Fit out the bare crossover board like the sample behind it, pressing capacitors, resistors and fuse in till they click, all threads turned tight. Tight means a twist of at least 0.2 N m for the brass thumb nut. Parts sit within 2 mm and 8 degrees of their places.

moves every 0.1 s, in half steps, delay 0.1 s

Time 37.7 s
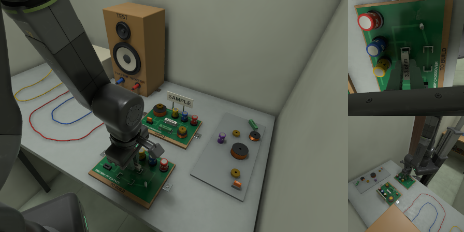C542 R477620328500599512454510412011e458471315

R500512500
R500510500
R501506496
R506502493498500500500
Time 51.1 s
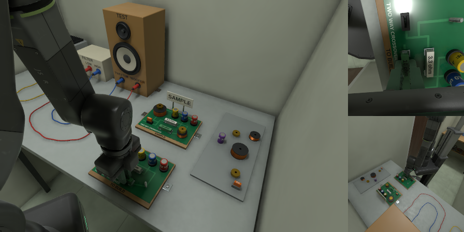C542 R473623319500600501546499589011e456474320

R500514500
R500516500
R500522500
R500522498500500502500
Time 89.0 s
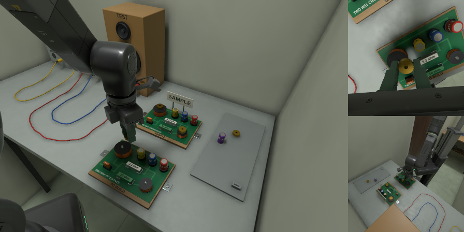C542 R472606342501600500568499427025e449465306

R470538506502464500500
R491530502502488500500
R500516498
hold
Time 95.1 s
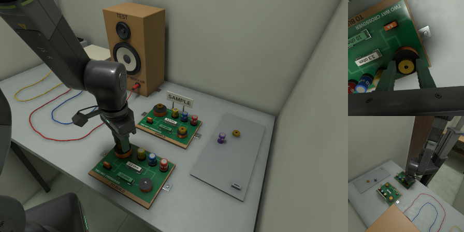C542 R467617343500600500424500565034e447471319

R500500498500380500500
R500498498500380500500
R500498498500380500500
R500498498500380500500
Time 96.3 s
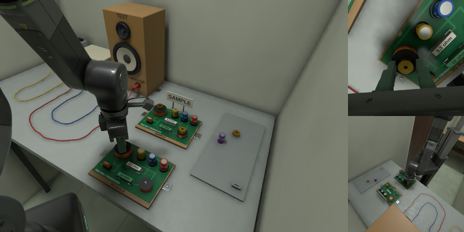C542 R467617343500600500538500407034e447471319

R500498498500420500500
R498498498500466500500
hold
hold
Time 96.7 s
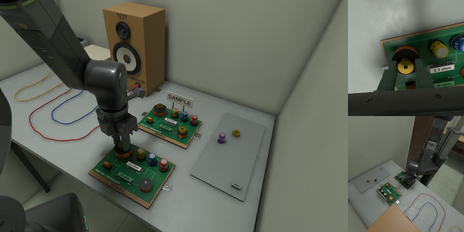C542 R466617343500600500583500444026e447471319

hold
R500500498500504500500
R500500498500540500500
R500500498500588500500
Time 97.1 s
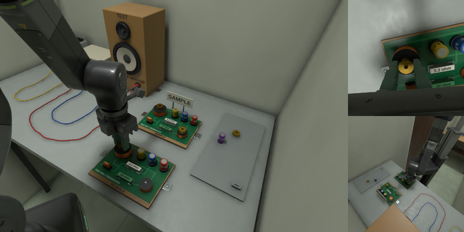C542 R466617343500600500582500443025e447471319

R500500498500614500500
R500500498500618500500
R500500498500620500500
R500500498500620500500
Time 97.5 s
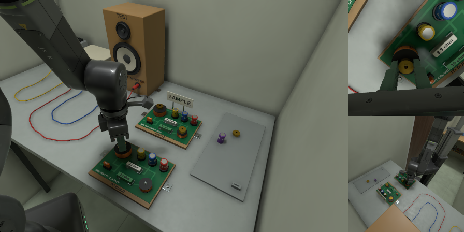C542 R466617343500600500522500402025e447471319

R500500498500620500500
R500500498500620500500
R500500498500620500500
R500500498500620500500
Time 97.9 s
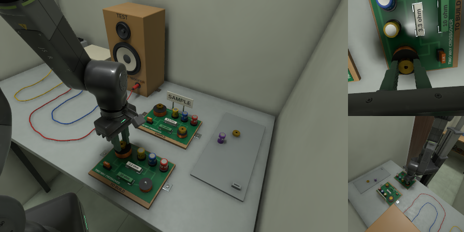C542 R466617343500600500438500421025e447472319

R500500498500620500500
R500500498500620500500
R500500498500620500500
R500500498500620500500
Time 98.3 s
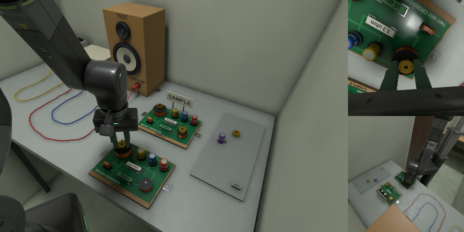C542 R466617343500600500400500498025e447472319

R500500498500620500500
R500500498500620500500
R500500498500620500500
R500500498500620500500
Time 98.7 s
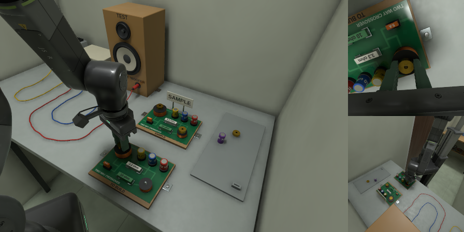C542 R466617343500600500436500576025e447472319

R500500498500620500500
R500500498500620500500
R500500498500620500500
R500500498500620500500
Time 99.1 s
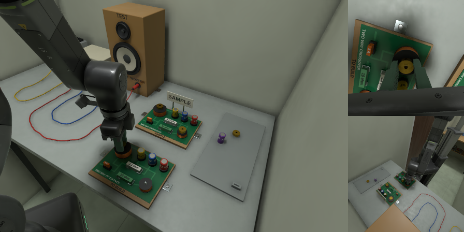C542 R466617343500600500519500598025e447472319

R500500498500620500500
R500500498500616500510
R500500498500580500509
R500500498500534500500
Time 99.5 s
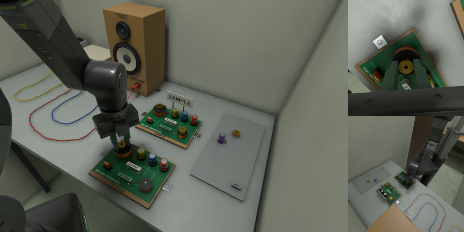C542 R466617343500600500587500549025e447472319

hold
hold
hold
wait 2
R500498498500450500500
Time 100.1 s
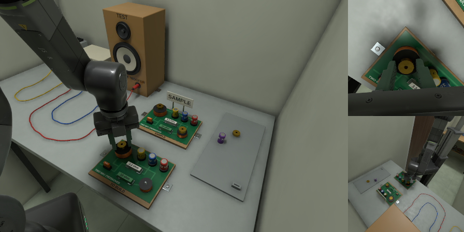C542 R466618343500600500594500535034e447472319

R500498498500402500500
R500498498500382500500
R500500498500380500500
R500500498500380500500
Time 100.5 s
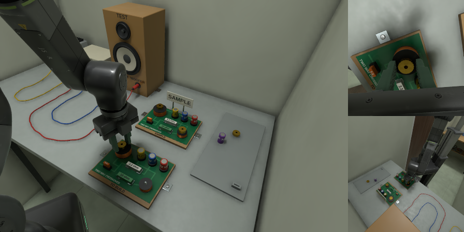C542 R466617343500600500551500586034e447472319

R500500498500380500500
R500498498500380500500
R500498498500380500500
R500500498500380500500
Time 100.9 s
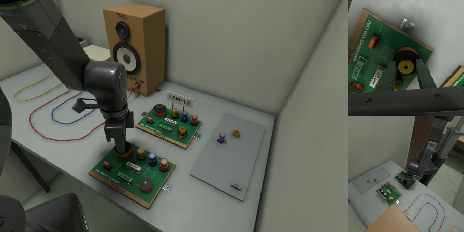C542 R466617343500600500475500597034e447472319

R500500498500380500500
R500500498500380500500
R500498498500382500500
R500498498500382500500
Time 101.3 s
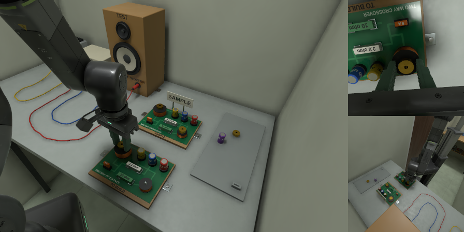C542 R466618343500600500409500542034e447472319

R500498498500380500500
R500500498500380500500
R500500498500380500500
R500500498500380500500
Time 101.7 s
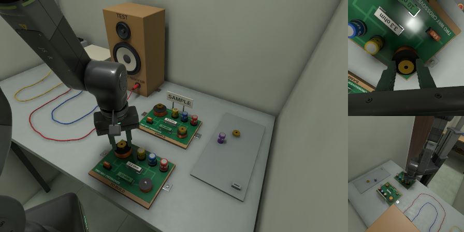C542 R467617343500600500415500447034e447472319

R500498498500380498500
R500498498500380498500
R500498498500380500500
R500500498500380500500
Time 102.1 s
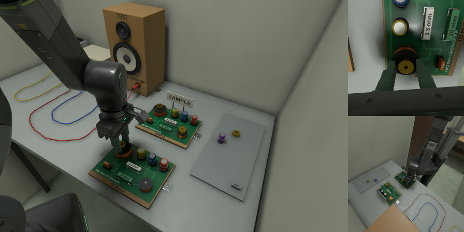C542 R467617343500600500477500403034e447472319

R500500498500380500500
R498500498500380500500
R500498498500388500466
R500498498500430500500
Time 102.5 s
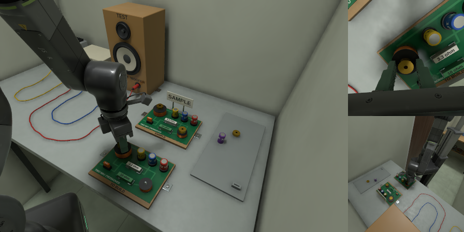C542 R466617343500600500561500421034e447472319

R500498498500474500500
R500500498
hold
hold
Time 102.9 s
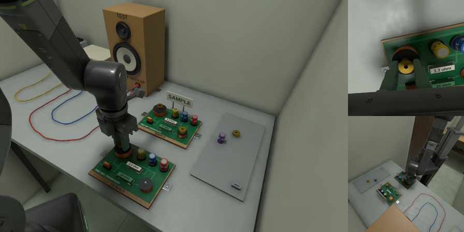C542 R466617343500600500583500444025e447472319

R500500498500508500500
R500500498500550500500
R500500498500594500500
R500500498500616500500
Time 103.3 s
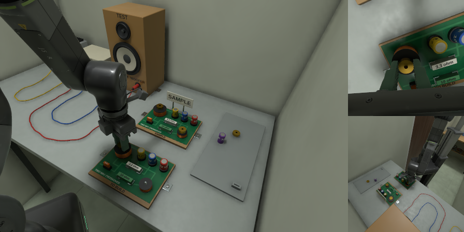C542 R466617343500600500566500425025e447472319

R500500498500620500500
R500500498500620500500
R500500498500620500500
R500500498500620500500
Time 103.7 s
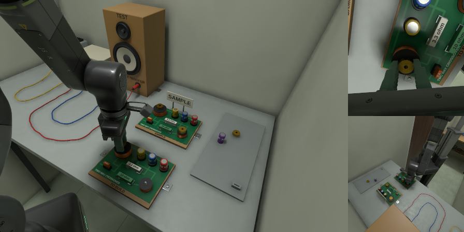C542 R466617343500600500484500401025e447472319

R500500498500620500500
R500500498500620500500
R500500498500620500500
R500500498500620500500
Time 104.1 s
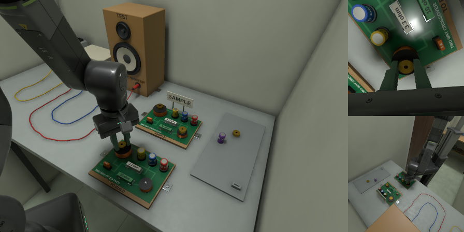C542 R466617343500600500413500450025e447472319

R500500498500620500500
R500500498500620500500
R500500498500620500500
R500500498500620500500
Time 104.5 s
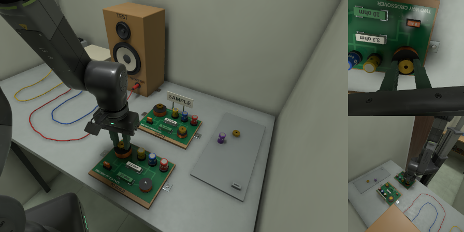C542 R466617343500600500411500546025e447472319

R500500498500620500500
R500500498500618500500
R500500498500618500500
R500500498500620500500
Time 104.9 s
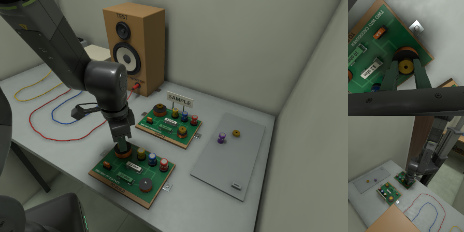C542 R466617343500600500468500595025e447472319

R500500498500620500500
R500500498500620500500
R500500498500620500500
R500500498500620500500
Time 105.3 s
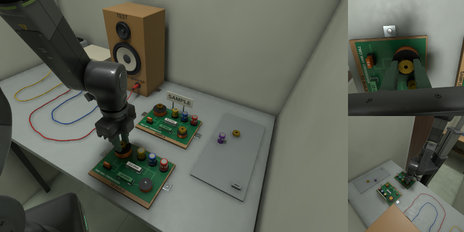C542 R466618343500600500553500585025e447472319

R500500498500612500510
R500500498500572500509
hold
R500500498500504500500
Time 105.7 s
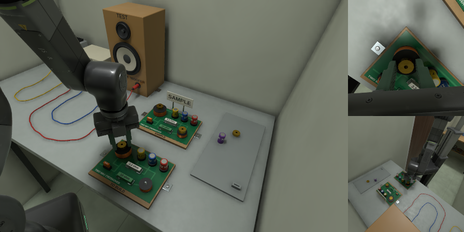C542 R466618343500600500594500535035e447472319

hold
hold
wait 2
R500498498500450500500
R500498498500402500500
